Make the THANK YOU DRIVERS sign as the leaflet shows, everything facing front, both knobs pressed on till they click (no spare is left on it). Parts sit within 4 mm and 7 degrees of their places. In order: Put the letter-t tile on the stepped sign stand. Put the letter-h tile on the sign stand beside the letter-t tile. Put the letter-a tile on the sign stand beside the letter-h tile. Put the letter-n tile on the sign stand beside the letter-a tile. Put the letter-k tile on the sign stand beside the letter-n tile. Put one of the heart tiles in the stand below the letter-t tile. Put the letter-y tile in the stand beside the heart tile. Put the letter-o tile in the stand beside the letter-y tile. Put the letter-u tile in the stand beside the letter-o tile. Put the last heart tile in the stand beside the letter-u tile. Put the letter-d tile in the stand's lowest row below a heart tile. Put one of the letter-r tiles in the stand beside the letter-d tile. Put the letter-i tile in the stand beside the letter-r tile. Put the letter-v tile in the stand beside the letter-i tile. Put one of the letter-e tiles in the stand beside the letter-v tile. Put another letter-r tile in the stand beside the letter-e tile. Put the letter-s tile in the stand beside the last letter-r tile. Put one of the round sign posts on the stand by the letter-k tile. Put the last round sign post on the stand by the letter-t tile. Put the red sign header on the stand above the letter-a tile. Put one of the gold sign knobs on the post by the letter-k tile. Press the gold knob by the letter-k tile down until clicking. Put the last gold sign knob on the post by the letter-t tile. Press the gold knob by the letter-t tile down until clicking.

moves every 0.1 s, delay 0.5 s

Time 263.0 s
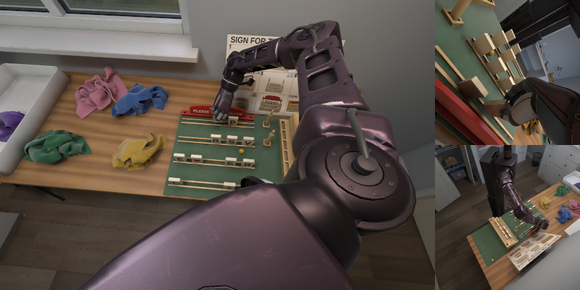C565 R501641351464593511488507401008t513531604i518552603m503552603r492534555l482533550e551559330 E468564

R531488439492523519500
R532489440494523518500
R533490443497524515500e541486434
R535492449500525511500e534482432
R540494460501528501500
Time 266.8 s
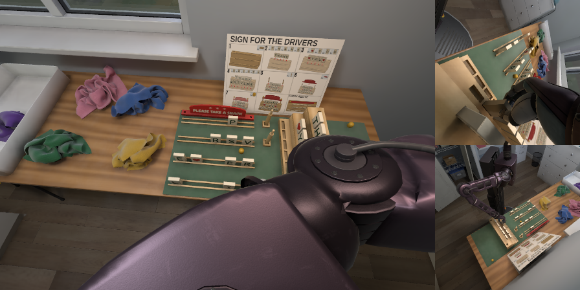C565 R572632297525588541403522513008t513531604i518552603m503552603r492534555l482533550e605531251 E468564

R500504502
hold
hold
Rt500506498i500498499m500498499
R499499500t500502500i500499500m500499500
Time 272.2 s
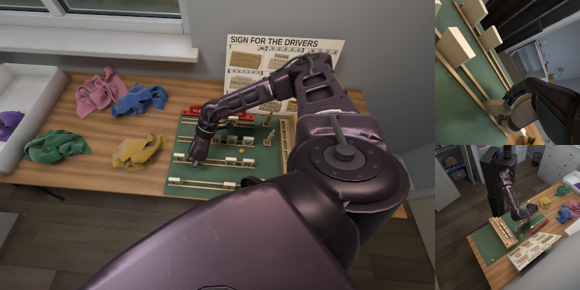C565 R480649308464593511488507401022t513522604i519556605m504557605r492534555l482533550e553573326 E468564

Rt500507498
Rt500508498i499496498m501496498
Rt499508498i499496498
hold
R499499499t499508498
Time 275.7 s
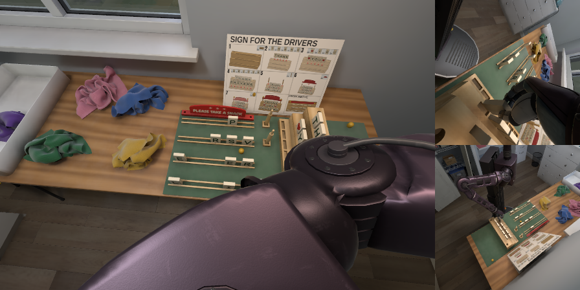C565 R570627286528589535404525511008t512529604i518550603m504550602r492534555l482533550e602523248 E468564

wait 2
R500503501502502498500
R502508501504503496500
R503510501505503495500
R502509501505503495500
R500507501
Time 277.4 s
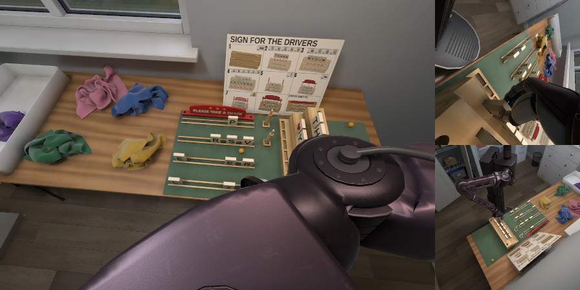C565 R571632286535585540406530518008t512529604i518550603m504550602r492534555l482533550e604532242 E468564

hold
R498500500500500500500
hold
Rt500506498i500497499m500497499
Rt500502500i500499500m500499500
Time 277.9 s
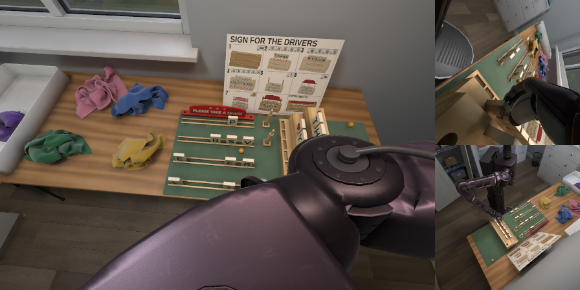C565 R572634287522591535403517517008t512529604i518550603m504550602r492534555l482533550e604531244 E468564

Rt500499500i500501500m500501500
R499496500t500497500i500503500m500503500
R498492501500499500500t500495499i500505500m500505500
R495488504499496502500
R492487508498490504500t500494500i500504501m500502501
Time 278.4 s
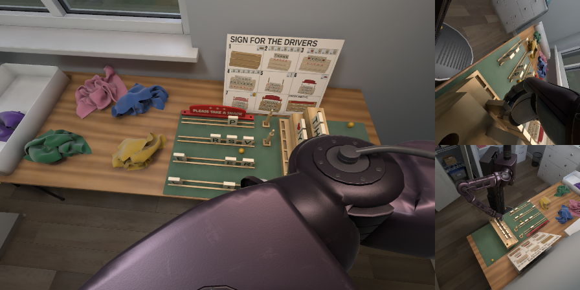C565 R573635287521591535403516517008t512529604i518550603m504550602r492534555l482533550e604532245 E468564

R485492515496481507500t501496500i501502502m501502502
R478500522493472511500i501502502m501502502
R471508530489465514500i501502501m501503501
R466514533487461514500m500502501
R462516527486460511500e485538569
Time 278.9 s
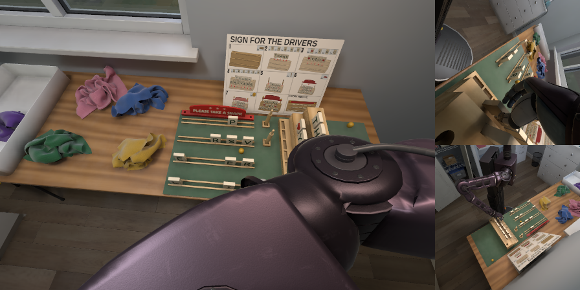C565 R572632288520592535402515515018t512524604i518554603m504555602r492534555l482533550e604529246 E468564

R461514517487460506500
R459511500493461500500
R458508482500463495500
R457505466507464492500
R458503457512465492500
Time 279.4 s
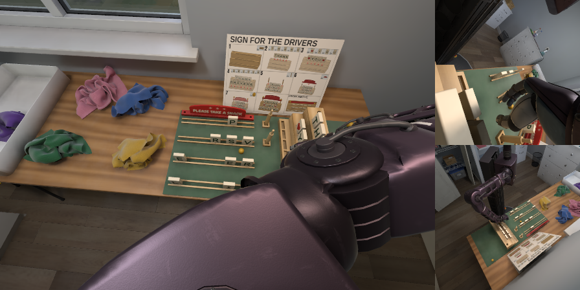C565 R559633299484596521408493462025t512521604i519558605m505558605r492534555l482533550e601531281 E468564

R463503460513471495500
R471504468512477497500
R482505480508486498500
R490504489504493499500
R496502495501497500500
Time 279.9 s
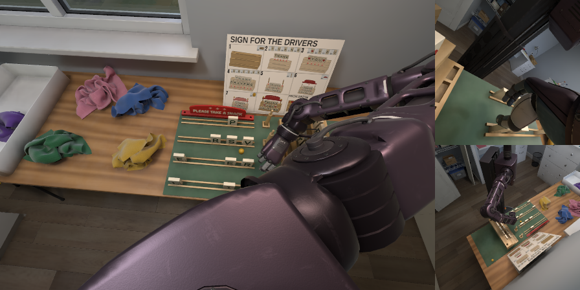C565 R538639295481598497454489412025t512521604i519558605m505558605r492534555l482533550e594550299 E468564

hold
hold
hold
hold
hold
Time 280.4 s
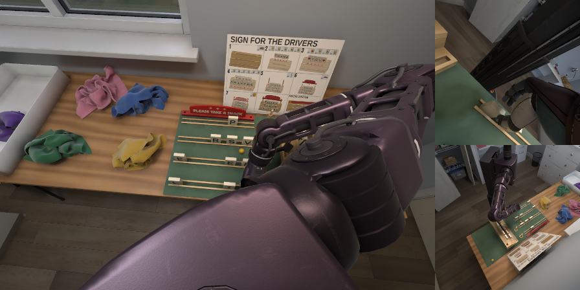C565 R525641281485599509488507401025t512521604i519558605m505558605r492534555l482533550e588563305 E468564

R500501499
hold
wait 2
R500503500
R500508500
R499512499
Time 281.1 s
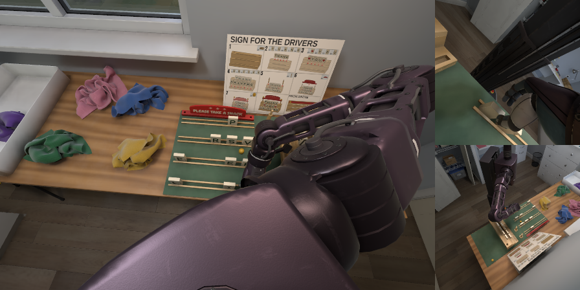C565 R525642281485599508489507401025t512521604i519558605m505558605r492534555l482533550e588564305 E468564

R499513499501499500500
R499511500
R499508500
R499505499
hold
R499500500
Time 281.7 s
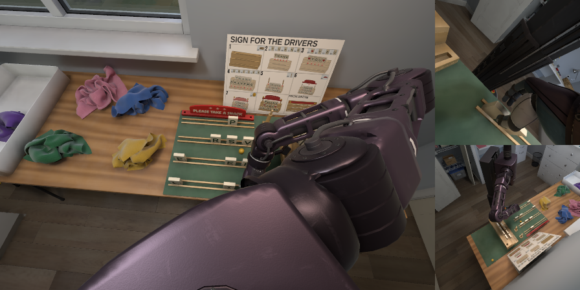C565 R525645281485599508489507401025t512521604i519558605m505558605r492534555l482533550e587566306 E468564

hold
Rt500503500i499498500m499498500
Rt500505500i499496499m499496499
hold
Rt500505500i500496499m499496499
Rt501506500i500496499m499496499
Rt501506500i500496499m500496499
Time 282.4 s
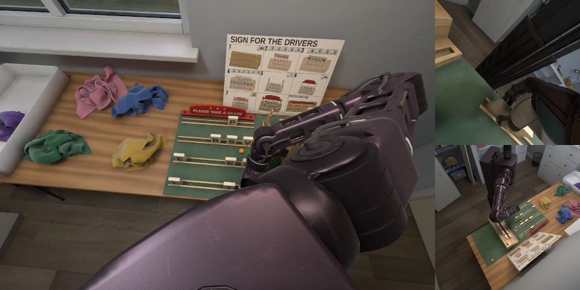C565 R525648281485598509490507401025t512521604i519558605m505558605r492534555l482533550e586568306 E468564

Rt501506499i500496499m500496498
Rt501508498i500496499m500496498
Rt500508498m500496498
Rt500508498
Rt499509497
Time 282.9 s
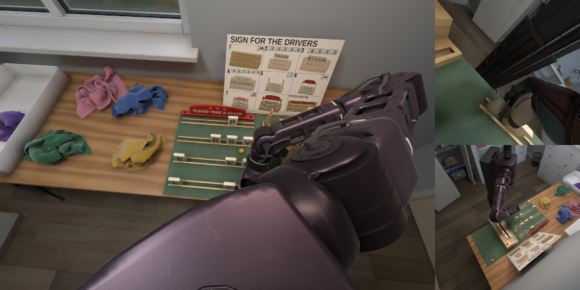C565 R525648281485598509490508401015t513526604i519554604m504554604r492534555l482533550e586568306 E468564

hold
hold
R499496499i499496498m500496498
R500491500
R502484502500503501500
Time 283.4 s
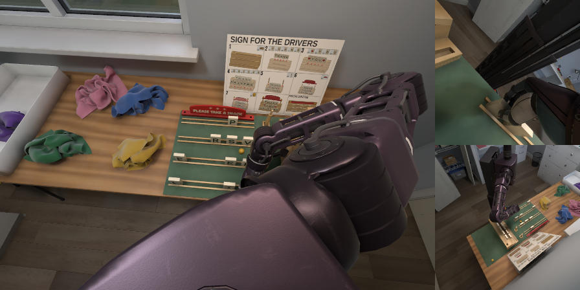C565 R525648281485598509490508401009t513530604i519551603m503551603r492534555l482533550e586568306 E468564

R507480505500506503500
R516478511500512507500
R524478517500519511500
R531482523502525514500e522442469
R536486527505529515500e519452462
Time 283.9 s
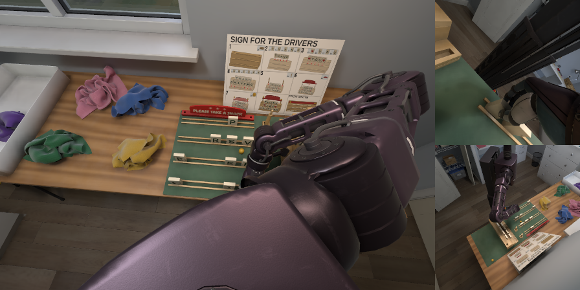C565 R525647281485598509490508401008t513530604i518551603m503551603r492534555l482533550e587567306 E468564

R540488531509532515500e521468449
R542487533511534515500e523486435
R540487534511535514500e519500435
R535488536510535509500
R527489544505535501500
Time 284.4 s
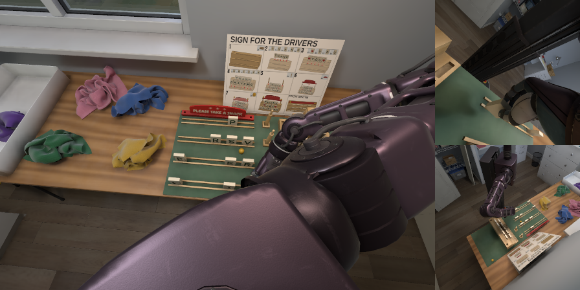C565 R535636288474595515463504407008t513530604i518551603m503551603r492534555l482533550e596544296 E468564

R518489552496534493500
R510491553489530489500
R502495545486523489500e484479548
R498497540486518490500e480484550
R497499538486517490500e477488549
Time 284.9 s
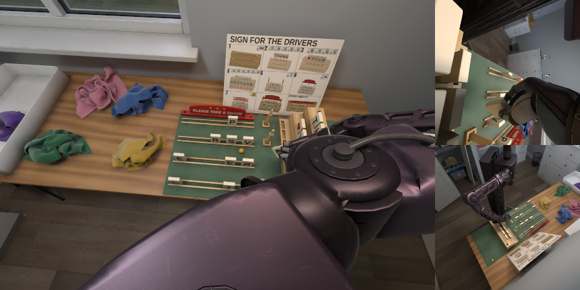C565 R556629307473583549415503447008t513530604i518551603m503551603r492534555l482533550e605536267 E468564

R496507538484517491500e477500548
R497516536485516493500
R498523525489511496500
R499525512494506498500
R499519503
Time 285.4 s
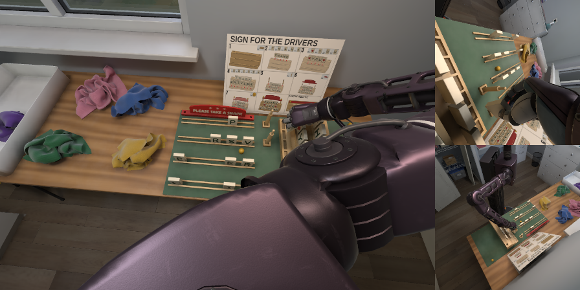C565 R565625331511592539401515492008t513530604i518551603m503551603r492534555l482533550e600527283 E468564

R498512500
R498505499
hold
hold
hold
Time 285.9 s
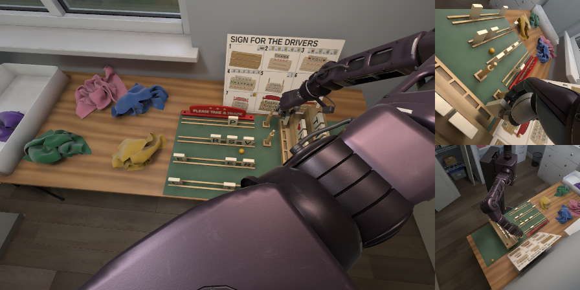C565 R565634345527596513404526509008t513530604i518551603m503551603r492534555l482533550e592535301 E468564

hold
R498500499
R498499499
R498499500
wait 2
R499500499
R501504499502500498500
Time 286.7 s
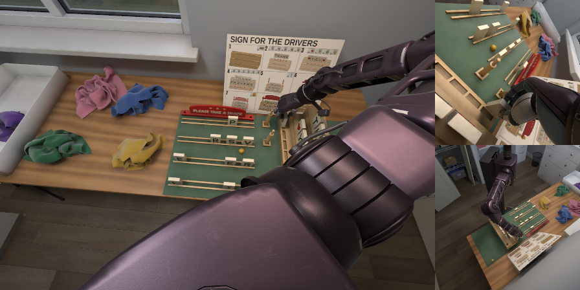C565 R565638345527595513404526509008t513530604i518551603m503551603r492534555l482533550e592538302 E468564

R503508500503499497500
R503509500503499497500
R503509500503499497500
R502507500502499497500
R500505500
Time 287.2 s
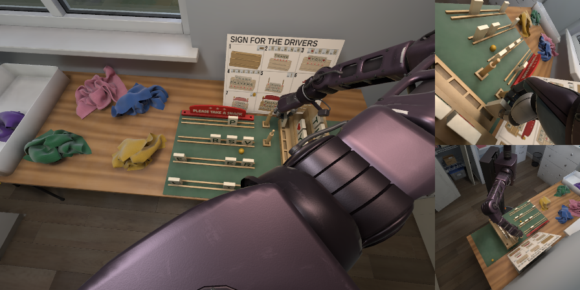C565 R565638345527595513404526509008t513530604i518551603m503551603r492534555l482533550e592538302 E468564

R498502499
R497501498
R498501498500500502500
R500501498500500504500
R503502500498500507500
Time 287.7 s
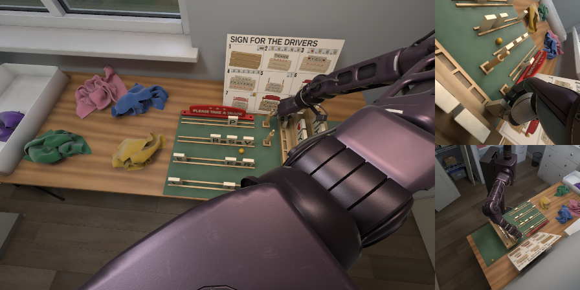C565 R567642346532593518405531509008t513530604i518551603m503551603r492534555l482533550e592540303 E468564

R506504502496500510500
R505505503496500510500
R502506502498500507500
R500504501499500503500
hold
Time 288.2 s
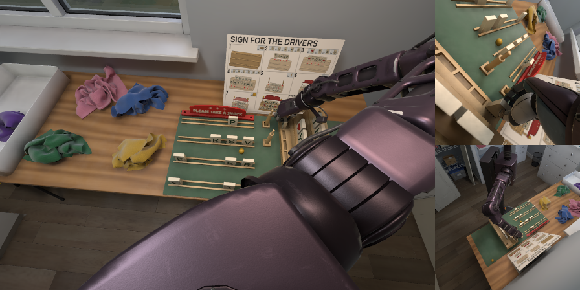C565 R567643345528594518404527509008t512530604i518551603m503551603r492534555l482533550e592541302 E468564

hold
hold
Rt500504498i500498499m500498499
Rt501500500i500499500m500499500
R499495500t500498500i500502500m500502500
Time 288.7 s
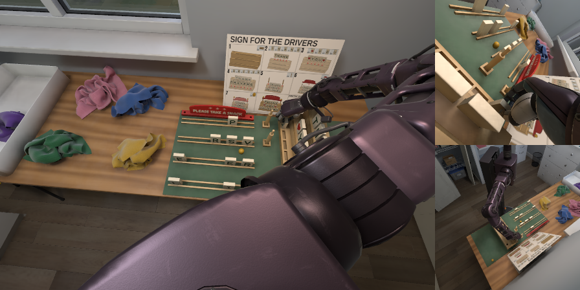C565 R569646346516598513401515508008t512530604i518551603m503551603r492534555l482533550e593547301 E468564

R499490499t500496500i500505500m500504500
R497482498500499501500i500505500m500505500
R493476496500496502500t500493500i500504501m500503501
R483475491500488504500i501501501m501502501
R471479484500479506500t500495500i501500502m502502502
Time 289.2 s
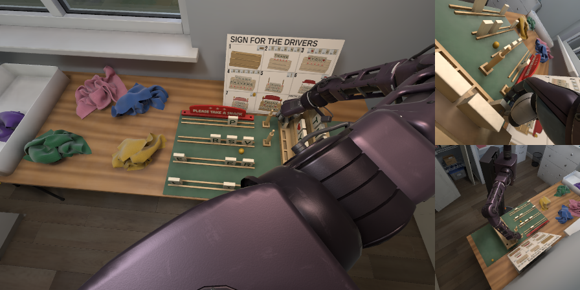C565 R569646346516598513401515508010t513529604i518551603m503551603r492534555l482533550e593547301 E468564

R458488477498470509500i501501501
R448497471497463512500m501502501
R444502468495459512500
R445503466495457510500
R455504463497458505500
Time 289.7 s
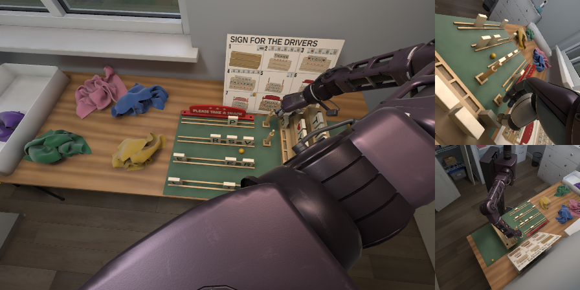C565 R564635343510598515401511496022t513522604i519557604m503556603r492534555l482533550e594539300 E468564

R465505460500459501500m501501500
R477505457505461497500i500501500
R487507456509464496500
R493509462509471497500
R495511471507479498500
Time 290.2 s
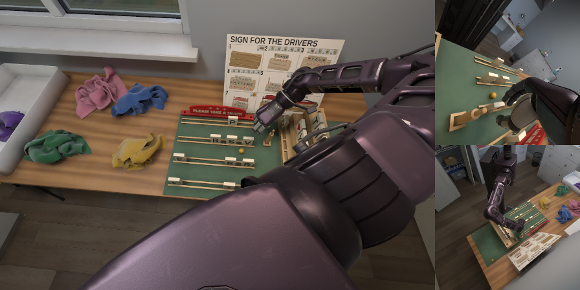C565 R536634327484598506427492432025t513520604i519558605m505558605r492534555l482533550e593551302 E468564

R497511482504487499500
R498508491502494499500
R499504497
hold
hold
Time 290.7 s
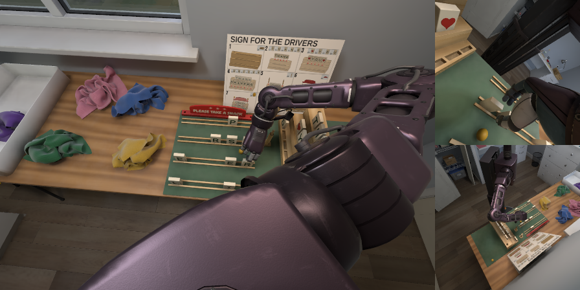C565 R528638307485599507481504402026t513520604i519559605m506559605r492534555l482533550e589564304 E468564

hold
R499504500
R499508500499500500500
R500512500
R500514500
R499512500
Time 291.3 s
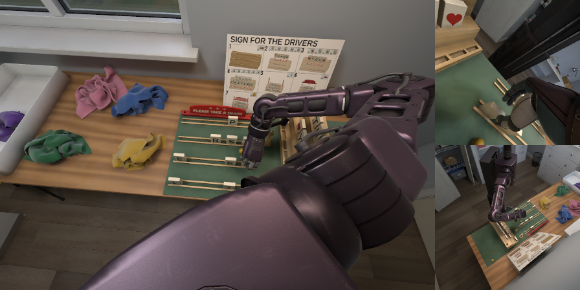C565 R527641303485598509489508401026t513520604i519559605m506559605r492534555l482533550e588567303 E468564

R499509499
Re499499502
hold
hold
hold
